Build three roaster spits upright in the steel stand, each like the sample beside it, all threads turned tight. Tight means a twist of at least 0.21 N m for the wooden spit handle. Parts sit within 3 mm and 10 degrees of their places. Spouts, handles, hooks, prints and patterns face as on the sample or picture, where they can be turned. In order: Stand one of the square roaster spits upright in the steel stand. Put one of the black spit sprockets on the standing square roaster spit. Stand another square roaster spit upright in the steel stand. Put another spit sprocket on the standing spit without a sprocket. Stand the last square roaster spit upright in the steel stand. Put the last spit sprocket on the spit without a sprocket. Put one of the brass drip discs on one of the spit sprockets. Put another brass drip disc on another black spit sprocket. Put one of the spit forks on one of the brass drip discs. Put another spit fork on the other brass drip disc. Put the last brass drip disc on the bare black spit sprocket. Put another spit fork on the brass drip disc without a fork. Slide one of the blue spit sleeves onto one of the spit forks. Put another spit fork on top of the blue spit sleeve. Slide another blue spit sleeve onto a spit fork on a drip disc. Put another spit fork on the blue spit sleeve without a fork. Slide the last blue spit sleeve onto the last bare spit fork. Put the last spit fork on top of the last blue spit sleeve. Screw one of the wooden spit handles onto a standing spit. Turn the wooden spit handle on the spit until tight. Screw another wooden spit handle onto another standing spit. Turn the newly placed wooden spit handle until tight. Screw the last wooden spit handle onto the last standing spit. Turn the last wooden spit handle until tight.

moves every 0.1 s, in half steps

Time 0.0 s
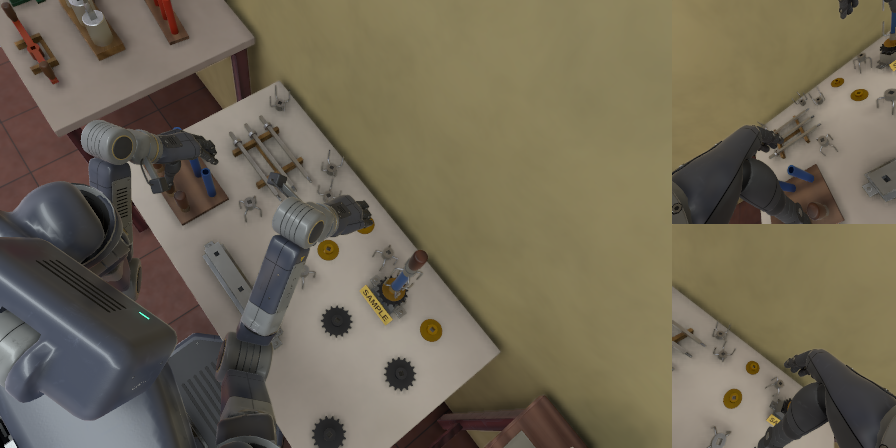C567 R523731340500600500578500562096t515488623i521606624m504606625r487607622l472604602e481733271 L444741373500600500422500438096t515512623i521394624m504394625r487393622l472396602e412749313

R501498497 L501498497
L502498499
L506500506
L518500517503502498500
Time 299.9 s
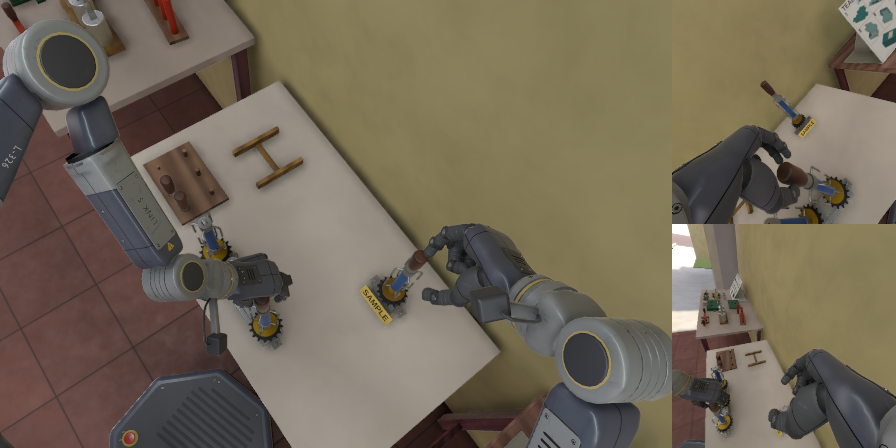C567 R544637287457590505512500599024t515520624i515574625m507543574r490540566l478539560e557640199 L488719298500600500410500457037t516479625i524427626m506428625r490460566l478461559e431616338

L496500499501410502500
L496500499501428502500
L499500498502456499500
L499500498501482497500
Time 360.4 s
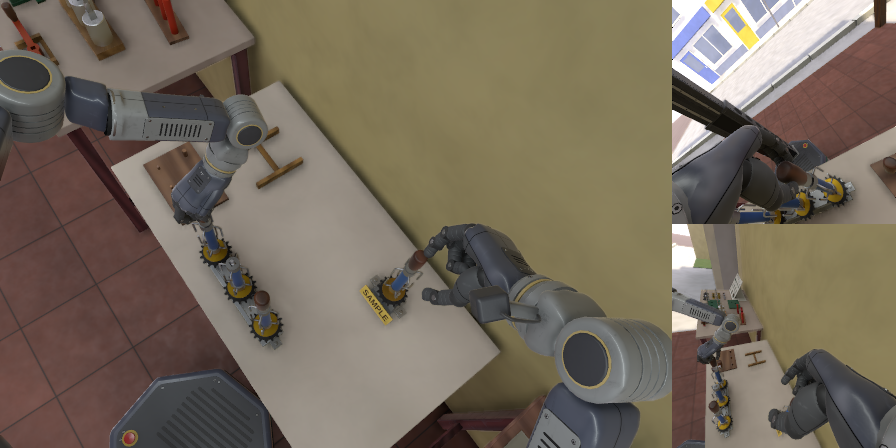C567 R544637287457590505512500599024t515520624i515574625m507543574r490540566l478539560e557640198 L455719342499600500572501570026t515476625i524435626m506435625r489457556l478458551e411638343

L498500501499422498500t500505500i500493500m500493500r500501501l500501501
L496500499499406498500t500503500i500494500m500493500r500502504l500500503e435520499
L495498497500400500500r500501503l500501504
L495498497502400499500r500501506l501502506e411516490
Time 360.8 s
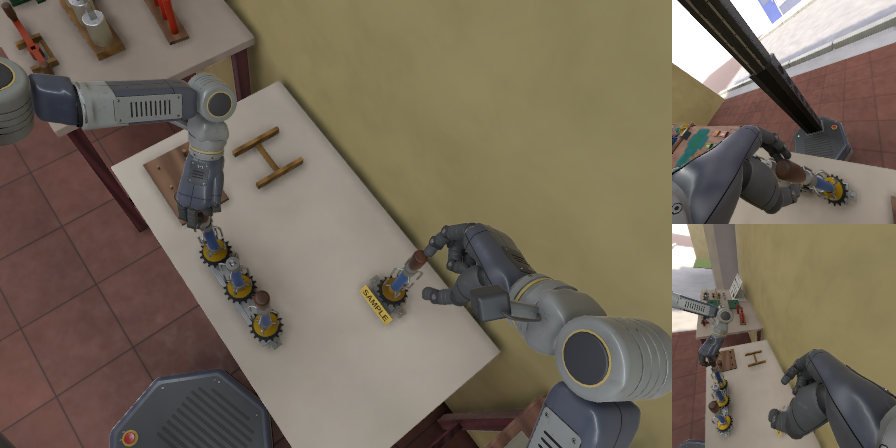C567 R544637288457590505512500599024t515520624i515574625m507543574r490540566l478539560e557640198 L455719343500600500512500599037t515480625i524428626m506427626r490459559l478459554e397642343

L497500497502400499500
L497498499499400498500r500501505l501500502e404514475
L497498499499400498500r500500502l501500501
L497500499500400500500r500500502l500500501e411506465
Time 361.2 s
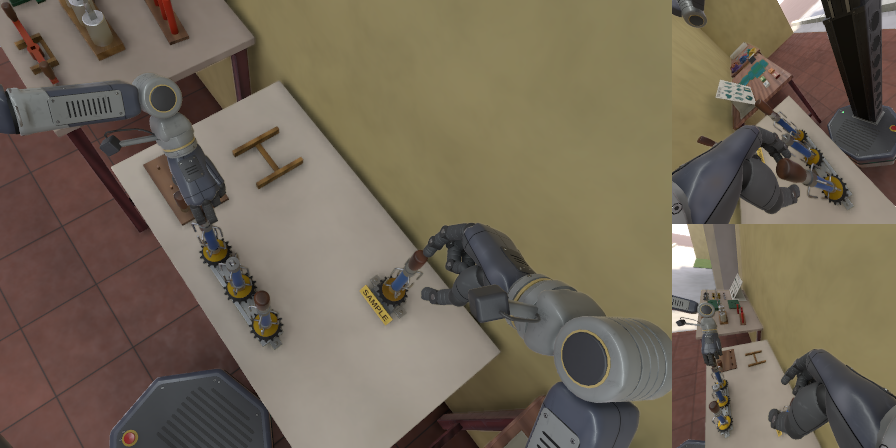C567 R543637287457590505512500599024t515520624i515574625m507543574r490540566l478539560e557640198 L455719343500600500440500580038t515480625i524427626m506427626r490460565l478460558e375645337

L499500498500400500500
L499498498500406500500e434482470
L499498498499424498500l501501501e460466487
L499498498501440497500e482450503
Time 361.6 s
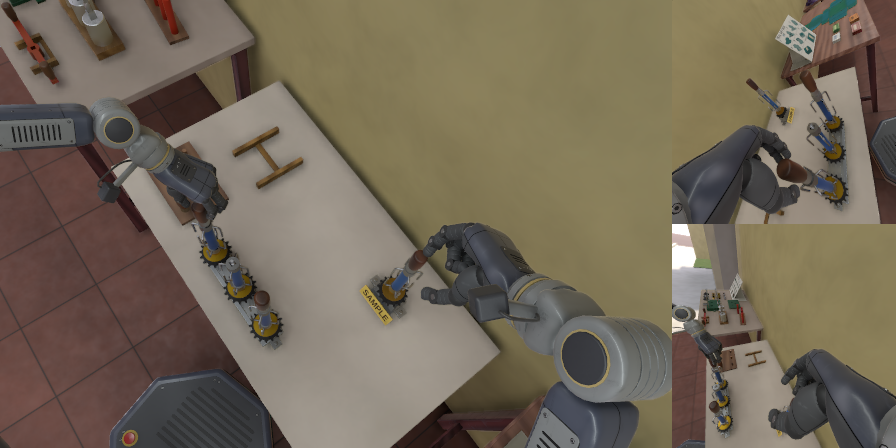C567 R543637287457590505512500599024t515520624i515574625m507543574r490540566l478539560e557640198 L455719343500600500403500523038t515480625i524427626m506427626r490460566l478461559e361641331

L499500498500444500500
L499498498500446500500e500462508
L501498496499452498500e488512489
L501498496499452498500e475562468
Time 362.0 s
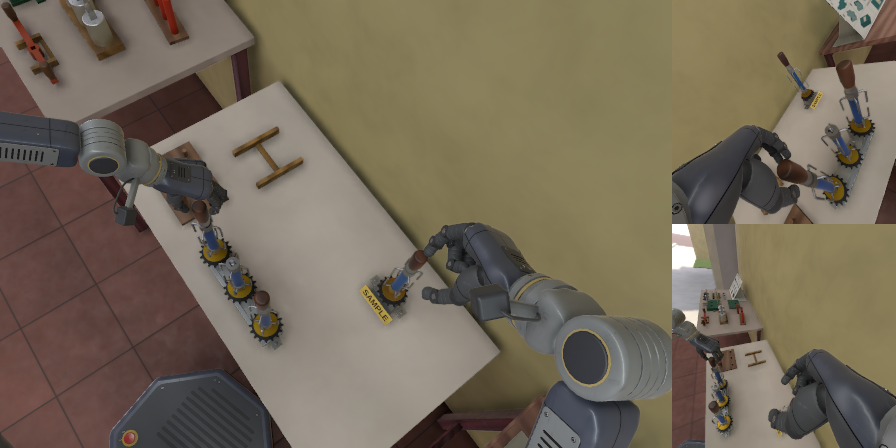C567 R544637288457590505512500599023t515520624i515574625m507543574r490540566l478539560e557640198 L455719342500600500401500484038t515480625i524427626m506427626r490460566l479461560e359635332

L497498499500450500500
L498500501501444502500
L498500501501426502500
L501498502502410499500
